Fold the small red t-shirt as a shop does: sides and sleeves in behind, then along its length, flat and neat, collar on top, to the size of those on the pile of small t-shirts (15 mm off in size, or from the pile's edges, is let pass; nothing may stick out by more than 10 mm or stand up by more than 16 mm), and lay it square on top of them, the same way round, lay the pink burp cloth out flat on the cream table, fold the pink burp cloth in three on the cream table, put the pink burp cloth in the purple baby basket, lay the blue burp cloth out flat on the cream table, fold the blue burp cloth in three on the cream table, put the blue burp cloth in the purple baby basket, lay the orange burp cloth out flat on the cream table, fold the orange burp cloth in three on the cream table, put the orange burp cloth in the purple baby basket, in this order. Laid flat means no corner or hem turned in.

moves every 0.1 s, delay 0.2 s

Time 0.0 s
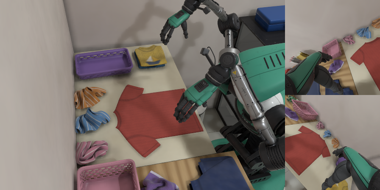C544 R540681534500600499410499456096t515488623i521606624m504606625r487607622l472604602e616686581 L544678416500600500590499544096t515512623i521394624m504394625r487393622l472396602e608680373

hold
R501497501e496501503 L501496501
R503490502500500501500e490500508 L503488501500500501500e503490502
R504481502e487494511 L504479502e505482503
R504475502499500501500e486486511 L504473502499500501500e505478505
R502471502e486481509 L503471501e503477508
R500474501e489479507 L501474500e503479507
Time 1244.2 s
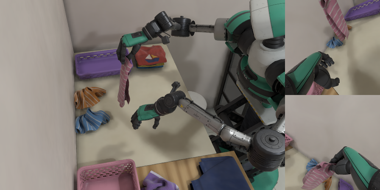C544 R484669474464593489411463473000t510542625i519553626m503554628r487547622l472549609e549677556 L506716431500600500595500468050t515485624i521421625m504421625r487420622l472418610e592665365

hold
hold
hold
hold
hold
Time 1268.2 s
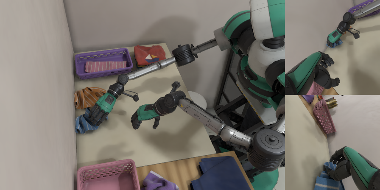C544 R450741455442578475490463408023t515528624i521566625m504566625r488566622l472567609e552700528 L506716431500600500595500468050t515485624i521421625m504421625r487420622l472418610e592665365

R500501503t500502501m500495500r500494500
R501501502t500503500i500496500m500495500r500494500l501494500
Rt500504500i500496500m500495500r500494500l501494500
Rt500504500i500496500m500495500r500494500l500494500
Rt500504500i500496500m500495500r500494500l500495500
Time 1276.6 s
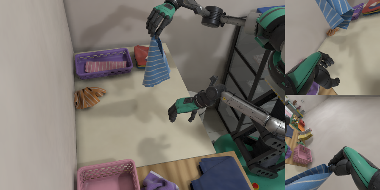C544 R518644483451575455483441421000t512541624i521548625m502549626r488547621l472549609e589671572 L546716441499600500595501468050t515485624i521421625m504421625r487420622l472418610e628665373

hold
hold
hold
hold
hold
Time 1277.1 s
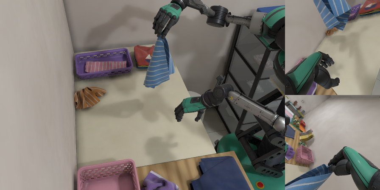C544 R521645484452575455482441421000t512541624i521548625m502549626r488547621l472549609e597671573 L550717441500600500595500468050t515485624i521421625m504421625r487420622l472418610e636665375

hold
hold
hold
hold
hold
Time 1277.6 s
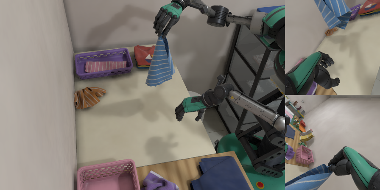C544 R522644484452575455482441421000t512541624i521548625m502549626r488547621l472549609e597671573 L551717442500600500595500468050t515485624i521421625m504421625r487420622l472418610e636665375

hold
hold
hold
hold
hold
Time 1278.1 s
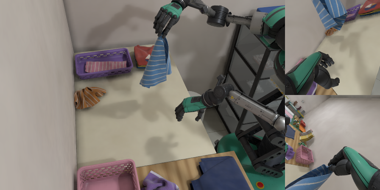C544 R522644484452575455482441421000t512541624i521548625m502549626r488547621l472549609e597671573 L551716442500600500595500468050t515485624i521421625m504421625r487420622l472418610e636665375

hold
hold
hold
hold
hold
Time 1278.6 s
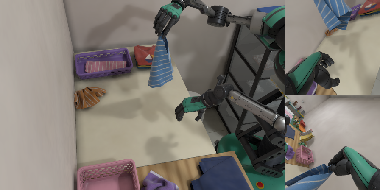C544 R522644484452575455482441421000t512541624i521548625m502549626r488547621l472549609e597671573 L551716442500600500595500468050t515485624i521421625m504421625r487420622l472418610e636665375

hold
hold
hold
hold
hold
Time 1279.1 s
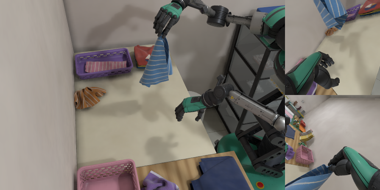C544 R522644484452575455482441421000t512541624i521548625m502549626r488547621l472549609e597671573 L551716442500600500595500468050t515485624i521421625m504421625r487420622l472418610e636665375

hold
hold
hold
hold
hold
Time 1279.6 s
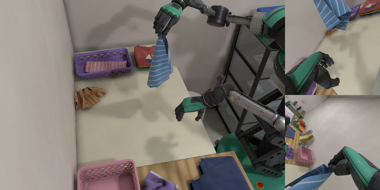C544 R522644484452575455482441421000t512541624i521548625m502549626r488547621l472549609e597671573 L551716442500600500595500468050t515485624i521421625m504421625r487420622l472418610e636665375

hold
hold
hold
hold
hold
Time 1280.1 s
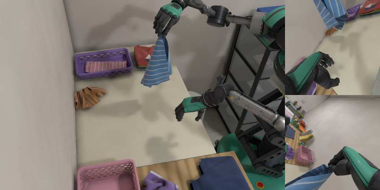C544 R522644484452575455482441421000t512541624i521548625m502549626r488547621l472549609e597671573 L551716442500600500595500468050t515485624i521421625m504421625r487420622l472418610e636665375

hold
hold
hold
hold
hold
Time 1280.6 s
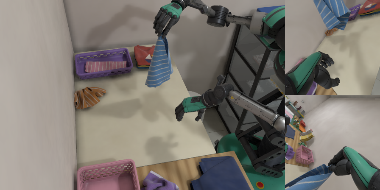C544 R522644484452575455482441421000t512541624i521548625m502549626r488547621l472549609e597671573 L551716442500600500595500468050t515485624i521421625m504421625r487420622l472418610e636665375

hold
hold
hold
hold
hold
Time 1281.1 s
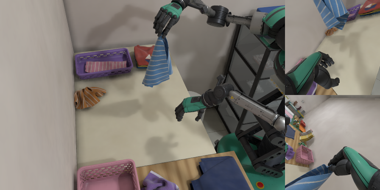C544 R522644484452575455482441421000t512541624i521548625m502549626r488547621l472549609e597671573 L551716442500600500595500468050t515485624i521421625m504421625r487420622l472418610e636665375

hold
hold
hold
hold
hold
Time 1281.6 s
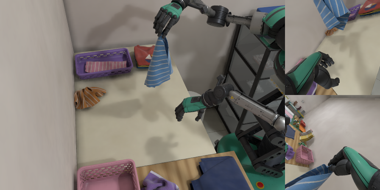C544 R522644484452575455482441421000t512541624i521548625m502549626r488547621l472549609e597671573 L551716442500600500595500468050t515485624i521421625m504421625r487420622l472418610e636665375

hold
hold
hold
hold
hold
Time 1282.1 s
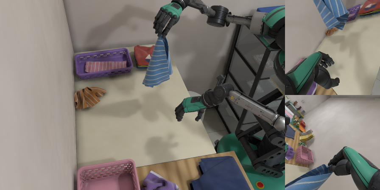C544 R522644484452575455482441421000t512541624i521548625m502549626r488547621l472549609e597671573 L551716442500600500595500468050t515485624i521421625m504421625r487420622l472418610e636665375

hold
hold
hold
hold
hold
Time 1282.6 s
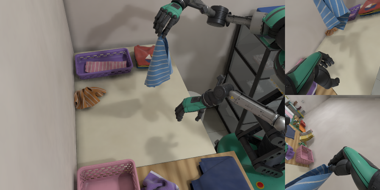C544 R522644484452575455482441421000t512541624i521548625m502549626r488547621l472549609e597671573 L551716442500600500595500468050t515485624i521421625m504421625r487420622l472418610e636665375

hold
hold
hold
hold
L500499500
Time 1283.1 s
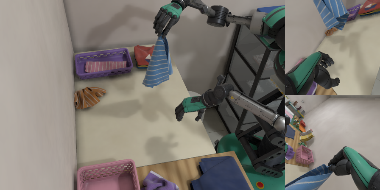C544 R522644484452575455482441421000t512541624i521548625m502549626r488547621l472549609e597671573 L551716442500600500595500468050t515485624i521421625m504421625r487420622l472418610e636665375

R501499500500502500500 L501498500503497500500
R501499499501503500500 L502496499507495500500r500501500l500501500
R500499498502504499500 L502496499509494500500
R500499498502504499500 L502496499509494500500
R501499498501504499500 L502496500509494499500
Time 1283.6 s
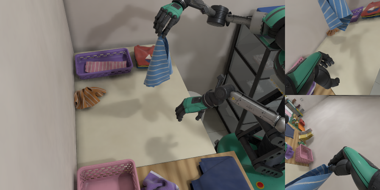C544 R522644484451576457480442421000t512541624i521548625m502549626r488547621l472549609e597671574 L551715442499600506596502472050t515485624i521421625m504421625r487420622l472418610e637665374

R501499499501505500500 L502496499509493499500t500499500
R500499499501505500500 L502495499509493500500m500501500
R500499499502505499500 L503495499510493500500m499500500r500501500
R501499498502505499500 L503496499510493499500i500501500m500501500
R501498498502505499500 L502496500511492499500i501500500m500500501l500501500
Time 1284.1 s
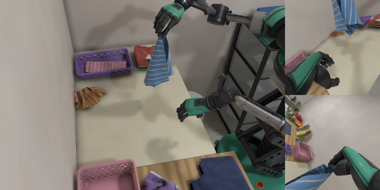C544 R522644483448577463472444422000t512541624i521549625m502549626r488547621l472549609e597669574 L552713442498597523599506485049t515485624i521421625m504421625r487420622l472419610e641667371

R500499498502505499500 L502496500511492500500i500501500m500501500
R500499498502505499500 L502496500511492500500
R501499498502506499500 L502496499512491499500
R501499498502506499500 L502495500513491499500r500501500
R500500497502506499500 L502496500513491500500t500495500i500502500m500501500
